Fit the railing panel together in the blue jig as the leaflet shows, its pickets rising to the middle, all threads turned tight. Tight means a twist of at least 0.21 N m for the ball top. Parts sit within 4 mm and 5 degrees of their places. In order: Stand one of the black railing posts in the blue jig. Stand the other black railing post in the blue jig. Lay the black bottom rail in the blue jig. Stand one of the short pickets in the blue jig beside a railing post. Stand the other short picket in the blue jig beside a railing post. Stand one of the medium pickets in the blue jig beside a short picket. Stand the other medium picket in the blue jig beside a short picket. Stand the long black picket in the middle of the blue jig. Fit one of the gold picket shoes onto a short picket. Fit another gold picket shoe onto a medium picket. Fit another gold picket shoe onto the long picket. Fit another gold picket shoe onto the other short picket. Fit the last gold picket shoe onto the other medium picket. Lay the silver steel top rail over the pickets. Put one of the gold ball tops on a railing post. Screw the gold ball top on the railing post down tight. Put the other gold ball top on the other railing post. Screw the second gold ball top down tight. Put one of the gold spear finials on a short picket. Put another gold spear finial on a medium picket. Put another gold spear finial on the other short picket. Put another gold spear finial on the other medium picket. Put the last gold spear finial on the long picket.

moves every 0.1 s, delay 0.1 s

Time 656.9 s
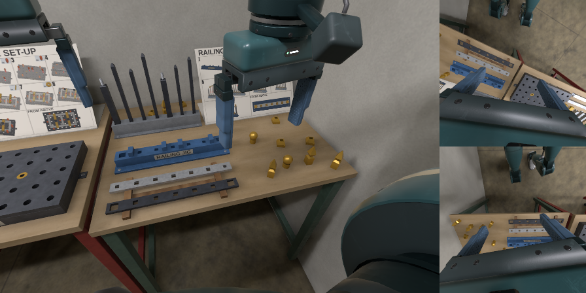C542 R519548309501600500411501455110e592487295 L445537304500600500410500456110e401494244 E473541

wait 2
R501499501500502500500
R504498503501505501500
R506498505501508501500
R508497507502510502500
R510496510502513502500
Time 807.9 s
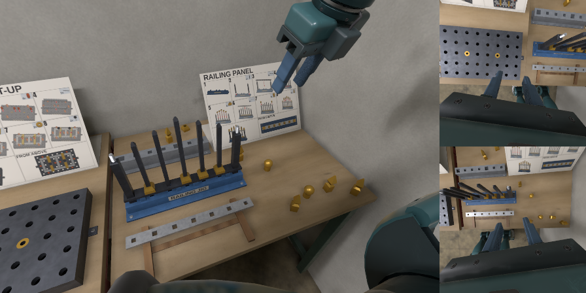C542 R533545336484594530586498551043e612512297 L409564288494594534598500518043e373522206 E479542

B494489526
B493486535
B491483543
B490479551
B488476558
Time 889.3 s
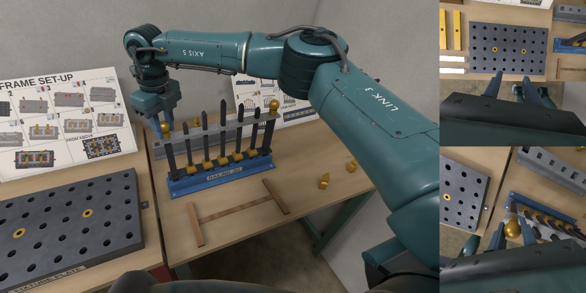C542 R466587355501600501562499578031e537531328 L409563288494594534598500518043e373521206 E479542

R499499500499552501500
R499499500499553500500
R500499500499553500500
R500499499500553500500
R500499500500552500500
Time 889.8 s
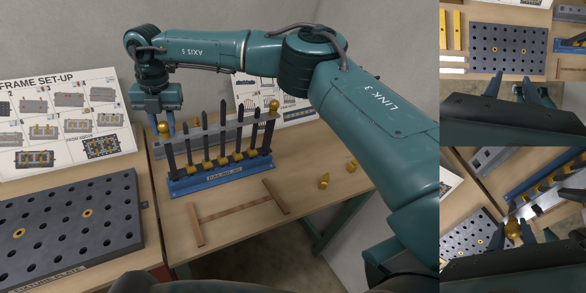C542 R466587355501600500600499492031e536530328 L409563288494594534598500518043e373521206 E479542

R500499500500553500500
R500499500500553500500
R500499500500553500500
R500499500499553500500
R500499500499553500500
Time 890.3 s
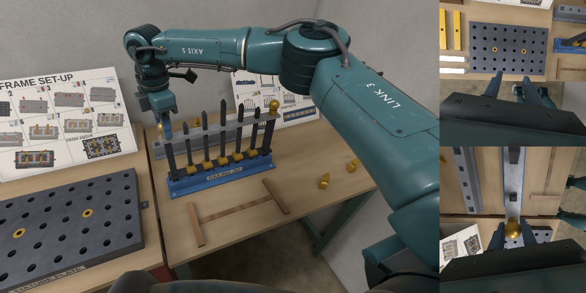C542 R466587355500600501550501413031e536529328 L409563288494594534598500518043e373521206 E479542

R500498500499545500500
R500498499500525500500
hold
hold
R500498500499500500500
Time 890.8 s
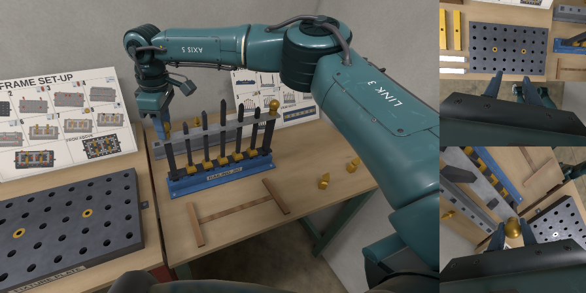C542 R466587355500600501491501400031e536527327 L409563288494594534598500518043e373521206 E479542

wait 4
R500497499
R500496499
hold
hold
R500497499500500500510
R500497499500497500500
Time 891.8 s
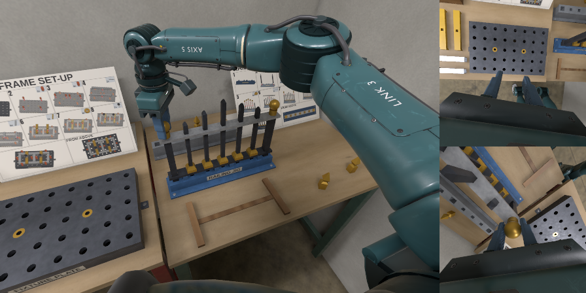C542 R466587355500600501491501400031e536527327 L409563288494594534598500518043e373521206 E479542

R501500499500478500500
R501502500500459500500
R501502500500450500500
R500501500500447500500
R500500500501447500500
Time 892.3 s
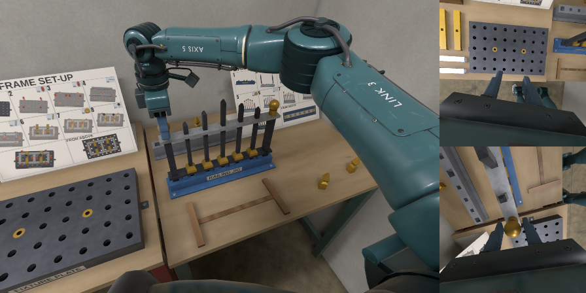C542 R466587355500600501539500408041e537528328 L409563288494594534598500518043e373521206 E479542

R500500500501448500500
R500500500500447500500e499501500
R500500500500447500500
R500501500501447500500
R501501500501447500500
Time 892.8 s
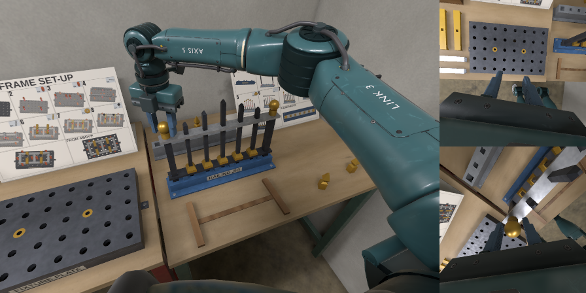C542 R466587355500600500598500481041e537530328 L409563288494594534598500518043e373521206 E479542

R500500500500447500500
R500500500500447500500
R500500500501447501500
R500500500501447501500
R500500500500447500500
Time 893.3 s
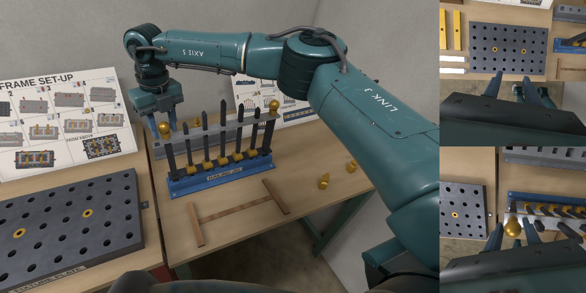C542 R466587355500600501570499571041e537532328 L409564288494594534598500518043e373521206 E479542

R500500500500448500500
R500500500501447500500
R500500500501447500500
R500500500500447500500
R500500500500448500500
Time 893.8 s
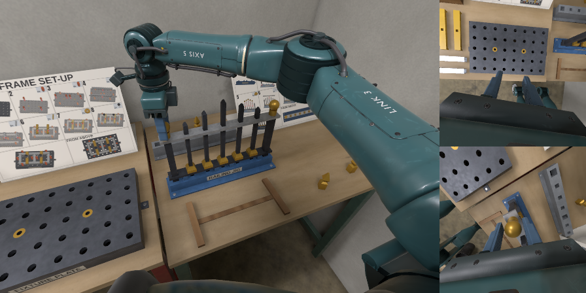C542 R466587355500600501480499598041e537533328 L409564288494594534598500518043e373521206 E479542

R500500500500448500500
R500500500501447500500e500499500
R500500500501447500500
R501500500500447500500
R500500500500448500500
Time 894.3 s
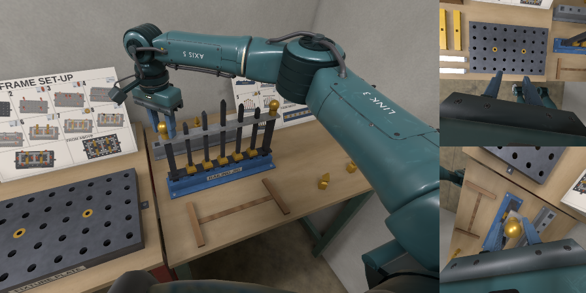C542 R466587355500600501408500538041e537533328 L409564288494594534598500518043e373521206 E479542

R500500500500447500500
R500500500500447500500
R500500500500447500500
R500500500500447501500
R500500500501451501500
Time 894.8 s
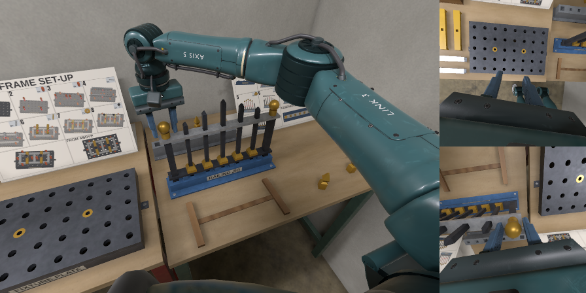C542 R466587355500600500417501445041e537535328 L409564288494594534598500518043e373521206 E479542

R500500500501469500500
R500500500500488500500
hold
R500500501500500500486
hold
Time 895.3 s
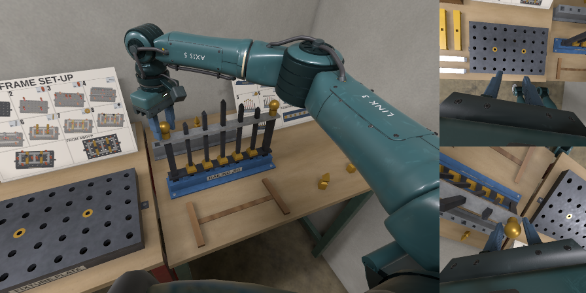C542 R466587355500600500451500413041e537535329 L409564288494594534598500518043e373521206 E479542

R500500500
hold
R500500500500504500500
R500500500500522500494
R500500500500542500500
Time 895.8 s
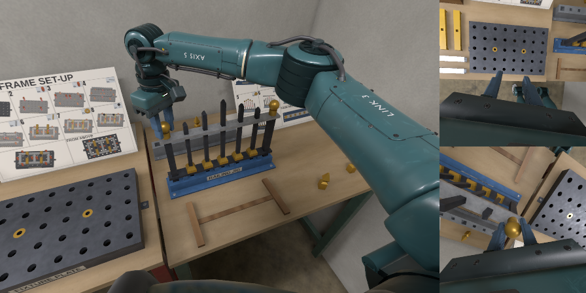C542 R466587355500600501449500414031e537535329 L409564288494594534598500518043e373521206 E479542

R500500500499551500500
R500500500499553500500
R500500500499553500500e498495500
R500500500499553500500
R500500500499553500500
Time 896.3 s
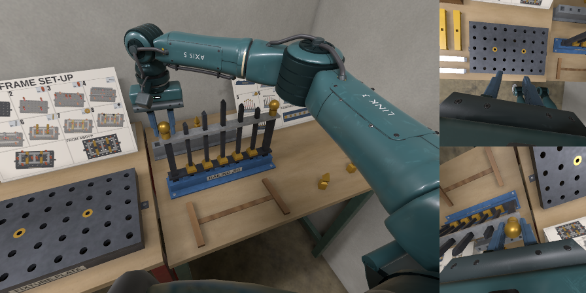C542 R466587355500600501401500484031e537534328 L409564288494594534598500518043e373521206 E479542

R500500500500552500500
R500500500500553500500
R500500500499553500500
R500499500499553500500
R501499500499553500500
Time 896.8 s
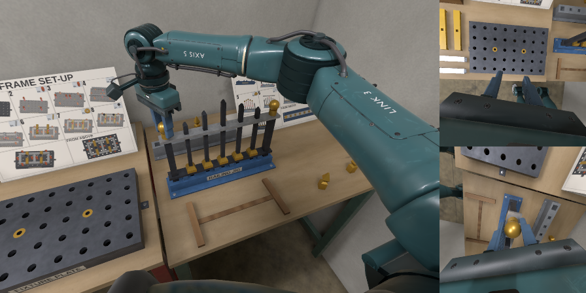C542 R466587355500600501431499573031e537533328 L409563288494594534598500518043e373521206 E479542

R501499499499553499500
R501499499499553499500
R500499499499553500500
R500499499499552500500
R500499499499553500500
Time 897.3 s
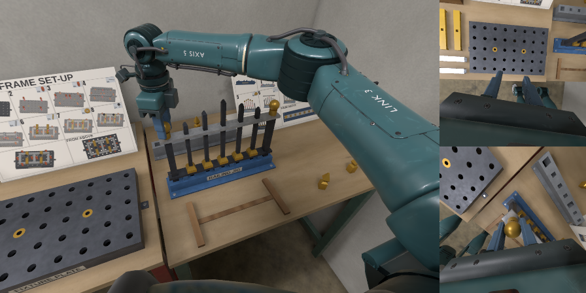C542 R466587355500600501522499598031e537532328 L409563288494594534598500518043e373521206 E479542

R500499499499553500500
R500499499499552500500
R499499500499553501500
R499499500499553501500
R499499499499553501500
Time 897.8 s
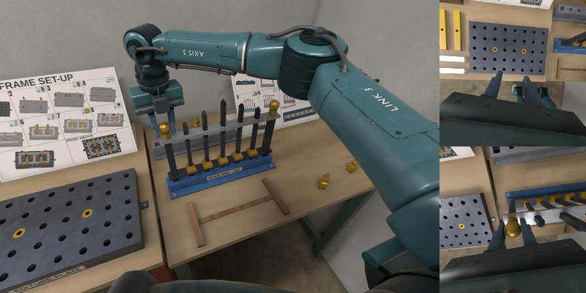C542 R466587355501600501593499536031e537531328 L409563288494594534598500518043e373521206 E479542

R499499499499553501500
R499499500500553501500e501493499
R499499500500552500500
R499499500500553500500
R500499500499553500500
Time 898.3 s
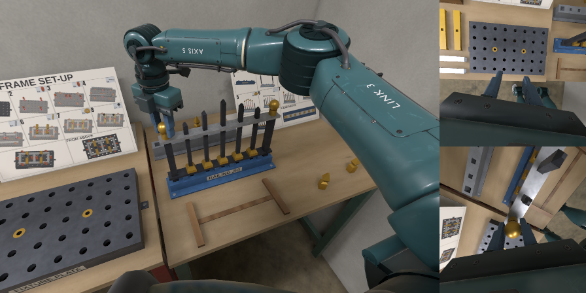C542 R466587355501600501582500443031e536529328 L409563288494594534598500518043e373521206 E479542

R500498500499553500500
R500498499500553500500
R500498499500549500500
R500498499499531500500
R500498500499512500500
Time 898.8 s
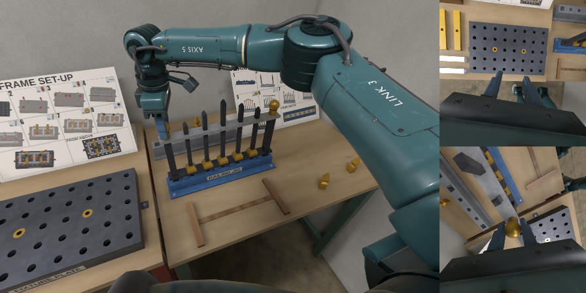C542 R466587355500600501501501400031e537527327 L409563288494594534598500518043e373521206 E479542

hold
hold
R500499499500500500510
R500499499500496500500
R500500500500478500500
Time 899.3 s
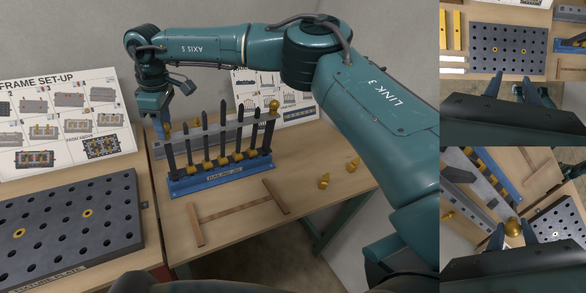C542 R466587355500600501491501400039e536527327 L409563288494594534598500518043e373521206 E479542

R500502501500459500500
R501502500500450500500
R501501499500447500500
R500500500501447500500
R500500500501447500500
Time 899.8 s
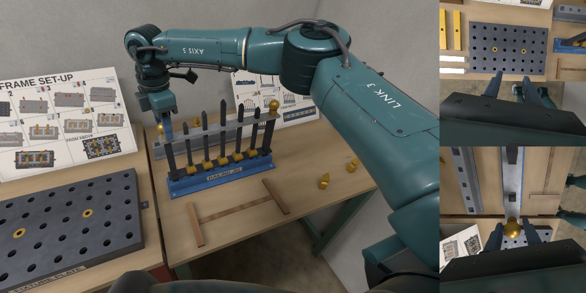C542 R466587355500600500565500424041e537529328 L409563288494594534598500518043e373521206 E479542

R500500500500447500500
R500500500500447500500
R500500500501448500500
R500500500501447500500
R500500500500447500500
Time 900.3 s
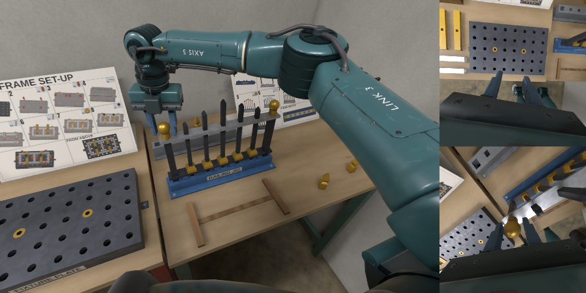C542 R466587355500600501599500511041e537531328 L409563288494594534598500518043e373521206 E479542

R500500500500447500500
R500500500500447500500
R500500500501447501500
R500500500501448501500
R500500500500447500500
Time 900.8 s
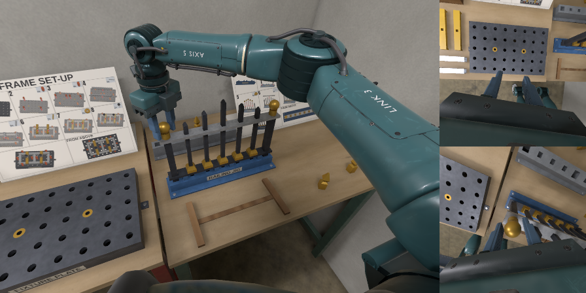C542 R466587355500600501546499589041e537532328 L409563288494594534598500518043e373521206 E479542

R500500500500447500500
R500500500501448500500e500498500
R501500500501447500500
R500500500500447500500
R500501500500448500500
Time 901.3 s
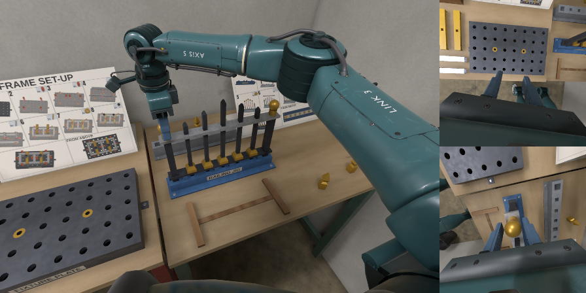C542 R466587355500600501452499588041e537533328 L409563288494594534598500518043e373521206 E479542

R500500500500447500500
R500499500500447500500
R500500500501447501500
R500501500501447501500
R500500500500447500500
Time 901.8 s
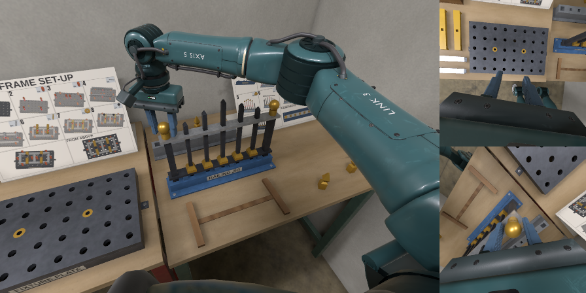C542 R466587355500600501401500510041e537534329 L409564288494594534598500518043e373521206 E479542

R500500500500447499500
R500500500501447500500
R500500500501447500500
R500500500500451500500
R500500500500469500500
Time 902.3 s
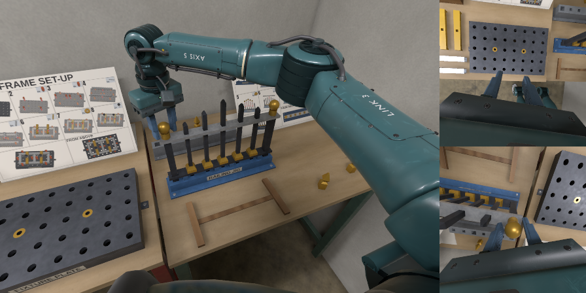C542 R466587355500600501436501423041e537535329 L409563288494594534598500518043e373521206 E479542

hold
hold
R500500500500500500486
hold
hold
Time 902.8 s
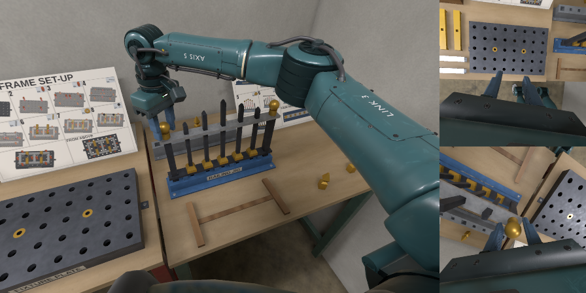C542 R466587355500600501451501413036e537535329 L409563288494594534598500518043e373521206 E479542

hold
R500500500500504500500
R500500500500522500494
R500500500500541500500
R500500500499551500500
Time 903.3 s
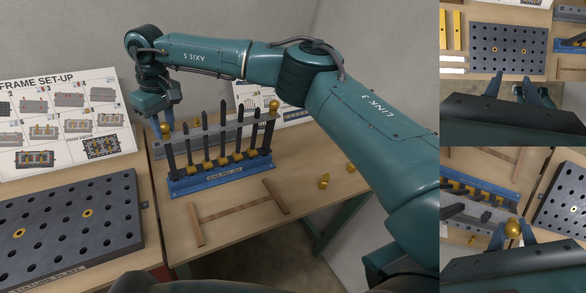C542 R466587355500600501434501425031e537535329 L409563288494594534598500518043e373521206 E479542

R500500501499553500500
R500500500499553500500e501494499
R500500500500553500500
R500500500500553500500
R500500501499552500500
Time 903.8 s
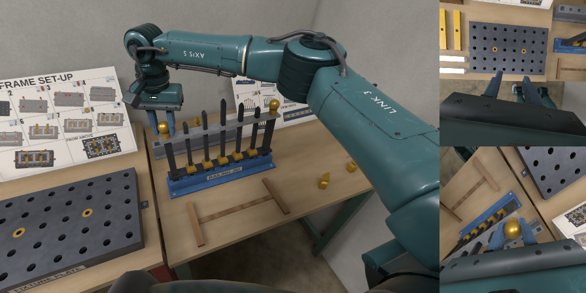C542 R466587355500600501401500513031e537533328 L409563288494594534598500518043e373521206 E479542

R500500500499553500500
R501500500499553500500
R501500500499552499500
R501500500499553499500
R501499500499553499500
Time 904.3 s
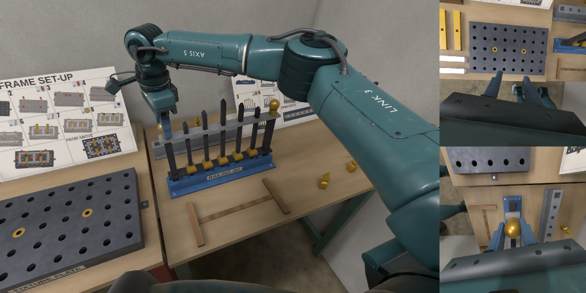C542 R466587355500600501455499589031e537532328 L409563288494594534598500518043e373521206 E479542

R501499499499553500500
R500499499499553500500
R500499499499553500500
R500499499498553500500
R500499499498553500500
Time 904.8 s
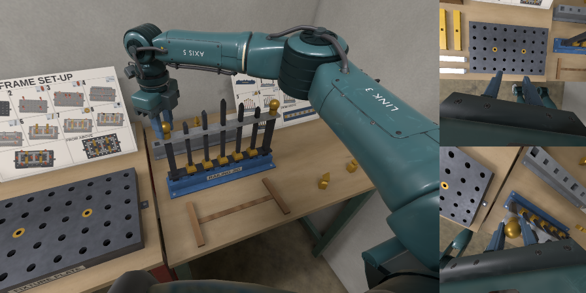C542 R466587355500600501548499587031e537531328 L409563288494594534598500518043e373521206 E479542

R500499499499553500500
R500499499499553500500
R499499499500553500500
R499499499500553500500
R499499499500553500500
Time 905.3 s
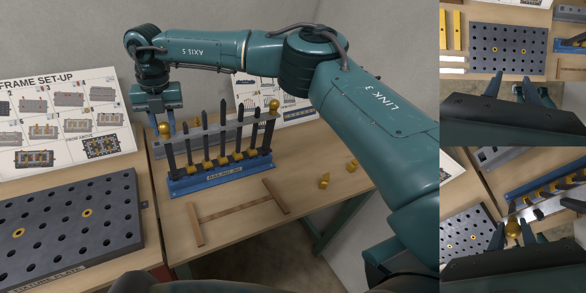C542 R466587355501600501600499508031e537530328 L409563288494594534598500518043e373521206 E479542

R500499500499553501500
R500499500499553501500
R499499500500553500500
R499499500500553500500
R499499500500553500500
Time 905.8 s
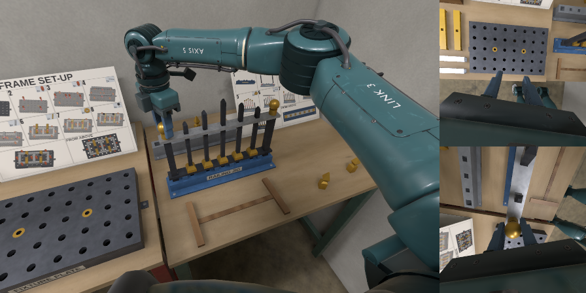C542 R466587355500600501562500422031e537529328 L409563288494594534598500518043e373521206 E479542

R500498499499553500500
R500498499499549500500
R500498499499531500500
hold
hold
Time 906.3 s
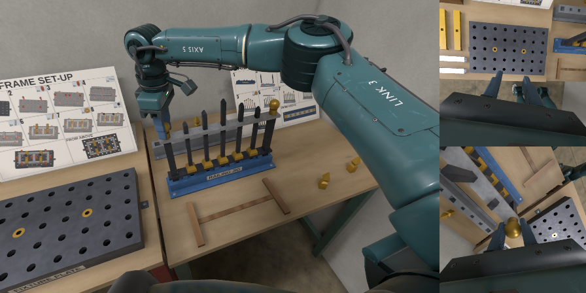C542 R466587355500600501491501400031e537527327 L409563288494594534598500518043e373521206 E479542

hold
R499499500500500500510
R499500500500497500500
R500501500500479500500
R501501500500459500500
